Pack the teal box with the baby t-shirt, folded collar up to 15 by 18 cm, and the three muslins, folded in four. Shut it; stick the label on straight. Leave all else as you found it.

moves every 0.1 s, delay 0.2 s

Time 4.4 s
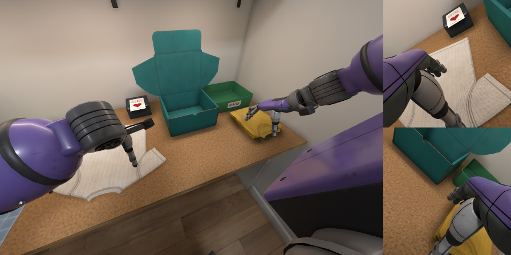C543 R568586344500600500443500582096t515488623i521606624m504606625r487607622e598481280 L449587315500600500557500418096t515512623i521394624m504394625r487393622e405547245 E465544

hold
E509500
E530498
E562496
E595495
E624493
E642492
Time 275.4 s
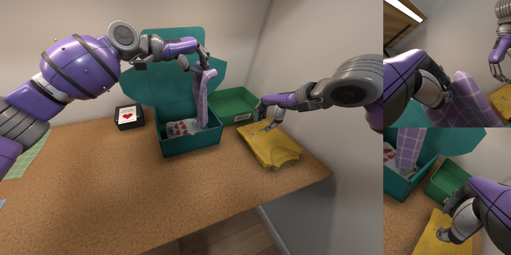C546 R561576330499600501467499594032t515524624i521570625m504571625r487571622e621537253 L509544355558579518424561476000t515457622i521442625m504442625r488446622e414542291 E500546

L496523500499500505500
L493521498498500505500
L490519497498500505500
L486519495498500505500
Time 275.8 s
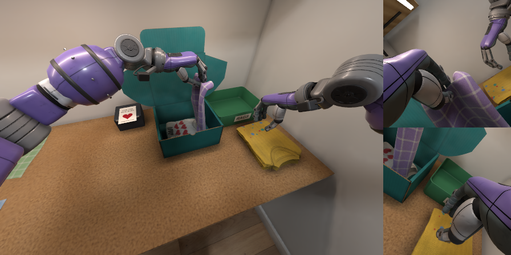C546 R561576330499600501467499594032t515524624i521570625m504571625r487571622e621537253 L507554355552584517420555475000t515457622i521442625m504442625r488446622e414544291 E500546

L484518495499500505500
L483517495499500505500
L483515494499500505500
L483515494498500504500e489498493
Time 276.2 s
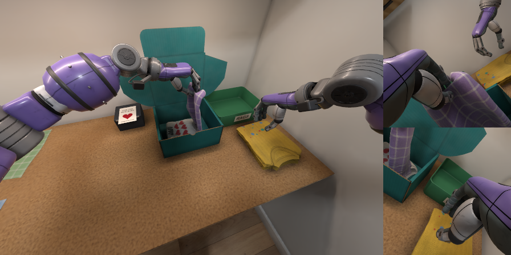C546 R561576330499600501467499594032t515524624i521570625m504571625r487571622e622537253 L501562353546588515417548473000t515457622i521442625m504442625r488446622e411545289 E500546

L483515495498500504500
L483514495499500504500
L482514494499500505500
L482514494498500505500
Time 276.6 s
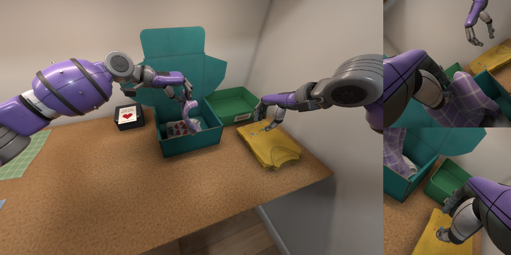C546 R561576330499600501467499594032t515524624i521570625m504571625r487571622e622537253 L494568351540591513414542472000t515457622i521442625m504442625r488446622e406545285 E500546

L482514494498500504500
L482514495498500504500
L482513495498501505500
L482513494499501505500
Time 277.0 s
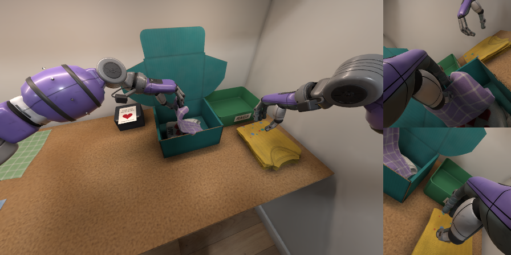C546 R561576330499600501467499594032t515524624i521570625m504571625r487571622e621537253 L486575348535593511411536471000t515457622i521442625m504442625r488446622e402546282 E500546

L482512494499500505500
L486510495
L490507497499500502500
L495503499
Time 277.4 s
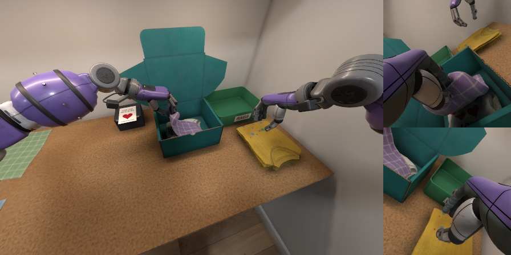C546 R561576330499600501467499594032t515524624i521570625m504571625r487571622e622537253 L478580346528596509409529471000t515457622i521442625m504442625r488446622e399546279 E500546

L498501500499500501500
hold
hold
hold
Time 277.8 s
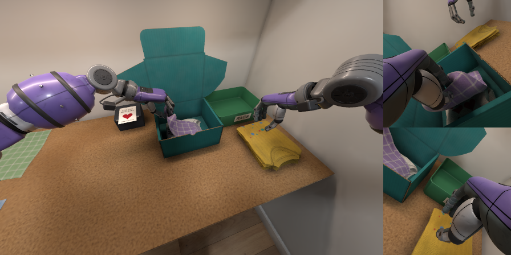C546 R561576330499600501467499594032t515524624i521570625m504571625r487571622e621537253 L476581345527596508408528471000t515457622i521442625m504442625r488446622e397546277 E500546

L503504501500500501500
L507508501500500502500
L512510502500500502500e507499507
L516508503
L519506505
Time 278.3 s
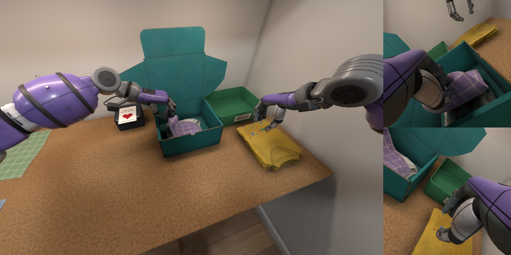C546 R561576330499600501467499594032t515524624i521570625m504571625r487571622e621537253 L478583346525597508408526471000t515457622i521442625m504442625r488446622e398547278 E500546

L520505504500500499500
L520505503501500498500
L519506503501500497500
L518507503501500497500
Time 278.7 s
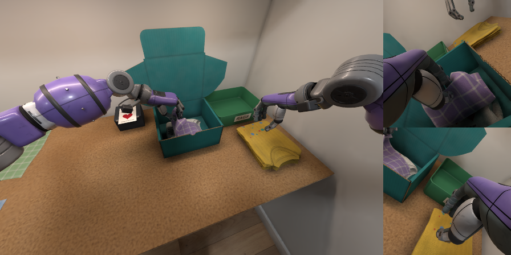C546 R561576330499600501467499594032t515524624i521570625m504571625r487571622e621537253 L486586347525596508408526471000t515457622i521442625m504442625r488446622e403548282 E500546

L518508504501499497500
L518509503501500497500
L518510503501500498500
L517511503501500498500
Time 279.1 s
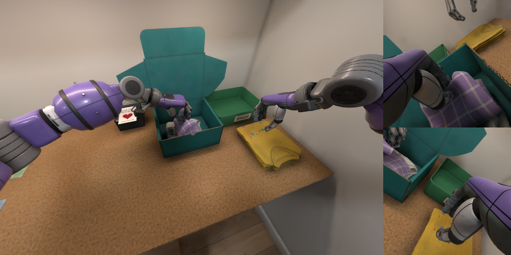C546 R561576330499600501467499594032t515524624i521570625m504571625r487571622e621537253 L494589349529595509409531471000t515457622i521442625m504442625r488446622e407551285 E500546

L516512502501500498500e510506504
L512510502501500498500e507504503
L508507502
hold
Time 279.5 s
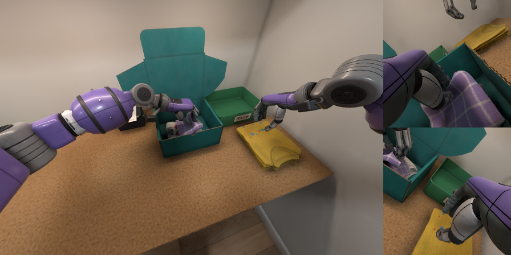C546 R561576330499600501467499594032t515524624i521570625m504571625r487571622e621537253 L501594350532594510410534472000t515457622i521442625m504442625r488446622e412554287 E500546

L501501500
hold
hold
L500505500
L501508500
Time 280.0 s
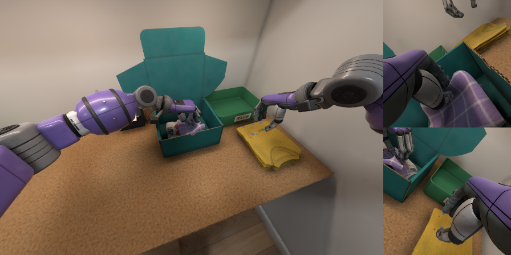C546 R561576330499600501467499594032t515524624i521570625m504571625r487571622e621537253 L502595350533594511410534472000t515457622i521442625m504442625r488446622e414555287 E500546

L502506501t501498500i500504499m500502500r500499500
L503501501t500506502i500499500m500498500r500495500
L503499501t500513502i500494500m500494500r500491500
L503499501t500510502i500496501m500497500r500494500
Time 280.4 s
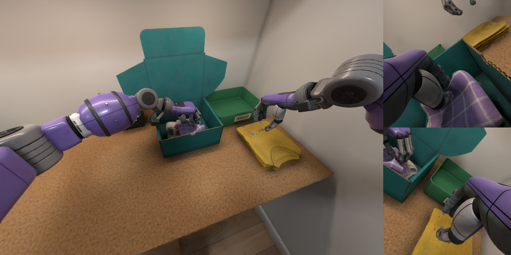C546 R561576330499600501467499594032t515524624i521570625m504571625r487571622e621537253 L503597351533594511410534472001t515458622i521442625m504442625r488445622e414556287 E500546

L503499501t500511501i500493500m500493500r500492500
L503499501t500504500i500497500m500497500r500496500
L503499501t500507500i500493500m500493500r500493500
L503499501t500503500i500498500m500498500r500498500
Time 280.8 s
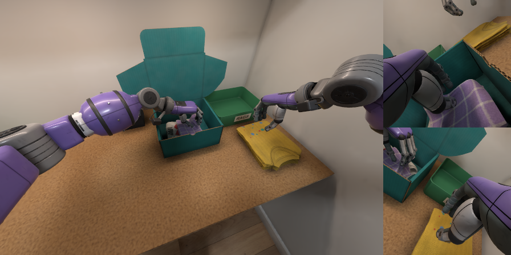C546 R561576330499600501467499594032t515524624i521570625m504571625r487571622e621537253 L504597351533594511410534472020t515470624i521436625m504436625r488435622e415556288 E500546

L503499501t500507500i500494500m500494500r500494500
L503499500
hold
L500498500t500502500i500498500m500498500r500498500
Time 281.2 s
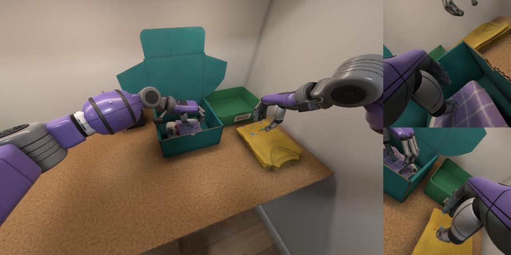C546 R561576330499600501467499594032t515524624i521570625m504571625r487571622e621537253 L505596351533594511410534472031t515476624i521430625m504430625r488430622e416556289 E500546

L499492500t500503500i500497500m500497500r500497500
L498483500m500497500r500497500
L496474498499498503500t500505500i500495500m500495500r500495500
L494469495497496507500t500503500i500497500m500497500r500497500
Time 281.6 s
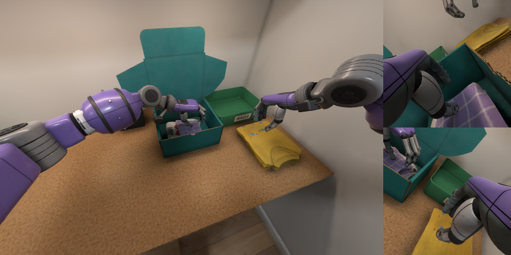C546 R561576330499600501467499594032t515524624i521570625m504571625r487571622e621537253 L505594351533594511410534472039t515480624i521426625m504426625r488426622e416555289 E500546

L491470492496495509500t500504500i500496500m500496500r500496500e490467503
L489472490496494509500
L488475486497492508500
L489477482497489507500
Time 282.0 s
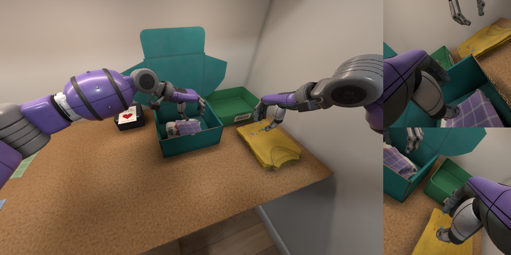C546 R561576330499600501467499594032t515524624i521570625m504571625r487571622e621537253 L502582349523597509409525465048t515484624i521422625m504421625r487421622e413545290 E500546

L490481478496487506500
L492483476496487505500
L495489479497489505500
L497494485498493503500
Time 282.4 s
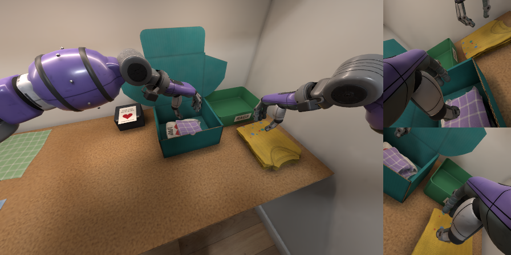C546 R561576330499600501467499594032t515524624i521570625m504571625r487571622e621537253 L497573341512599507415514450050t515485624i521421625m504420625r487420622e407535288 E500546

L498497492499496502500
hold
hold
hold
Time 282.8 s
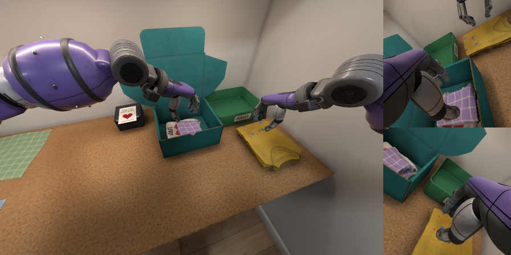C546 R561576330499600501467499594032t515524624i521570625m504571625r487571622e622537253 L495571335507600506419509442050t515485624i521421625m504420625r487420622e405531286 E500546

hold
B499502501
B498505501
B496508502
B495510503
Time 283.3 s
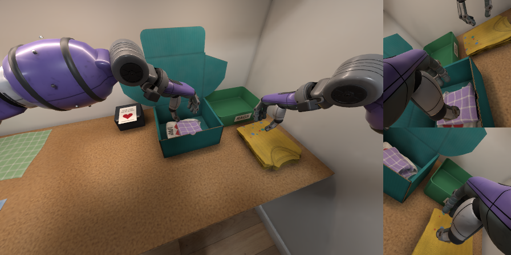C546 R561576330499600501467499594032t515524624i521570625m504571625r487571622e621537253 L495571335507600506419509442050t515485624i521421625m504420625r487420622e405531287 E500546

B493512504
B492514505
B491517505
B491519506
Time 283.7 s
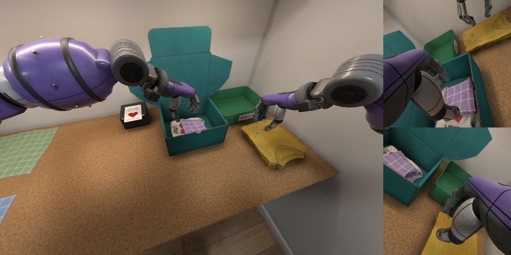C546 R561576330499600501467499594032t515524624i521570625m504571625r487571622e622537253 L495571335507600506419509442050t515485624i521421625m504420625r487420622e406531287 E500546

B489521506
B488523507
B487525508
B486527509
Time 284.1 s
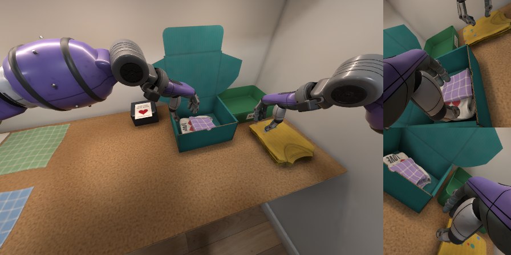C546 R561576330499600501467499594032t515524624i521570625m504571625r487571622e623537253 L495571335507600505419509442050t515485624i521421625m504420625r487420622e406531287 E500546

B485529509
B484531509
B483533510
B482534511
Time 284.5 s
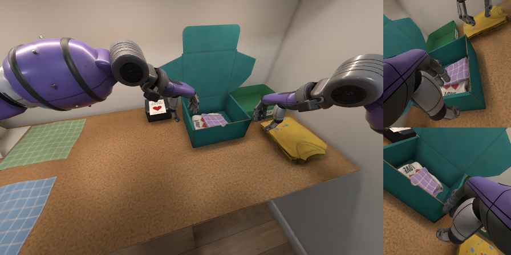C546 R561576330499600501467499594032t515524624i521570625m504571625r487571622e623537253 L495571335507600506419509442050t515485624i521421625m504420625r487420622e407531288 E500546

B481535511
B481536511
B481538512
B480539512
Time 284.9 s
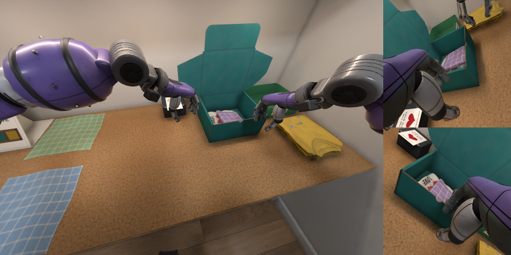C546 R561576330499600501467499594032t515524624i521570625m504571625r487571622e624537253 L495571335507600506419509442050t515485624i521421625m504420625r487420622e407531288 E500546

B479539512
B478540512
B479540513
B479542513
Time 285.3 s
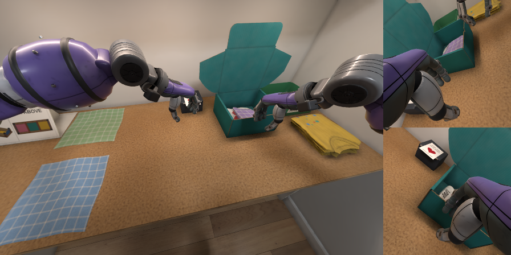C546 R561576330499600501467499594032t515524624i521570625m504571625r487571622e624537253 L495571335507600506419509442050t515485624i521421625m504420625r487420622e407531288 E500546

B479541513
B478541513
B478542513
B479541512
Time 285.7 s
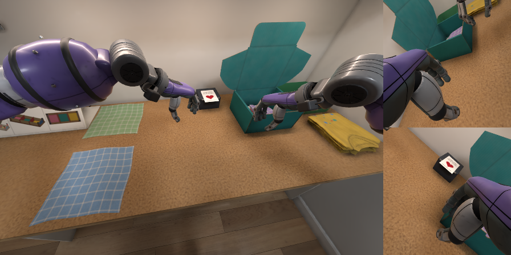C546 R561576330499600501467499594032t515524624i521570625m504571625r487571622e624537253 L495571335507600505419509442050t515485624i521421625m504420625r487420622e408531288 E500546

B479540512
B478540513
B479540513
B480538512
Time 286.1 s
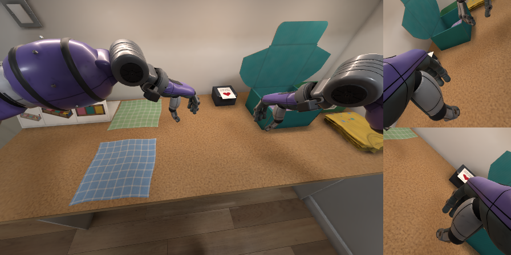C546 R561576330499600501467499594032t515524624i521570625m504571625r487571622e624537253 L495571335507600505419509442050t515485624i521421625m504420625r487420622e407531288 E500546

B481537511
B481536511
B481536511
B482534511
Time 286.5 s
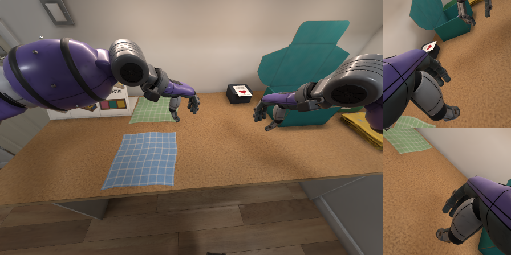C546 R561576330499600501467499594032t515524624i521570625m504571625r487571622e623537253 L495571335507600506419509442050t515485624i521421625m504420625r487420622e407531288 E500546

B483533510
B484531510
B485529509
B485528509
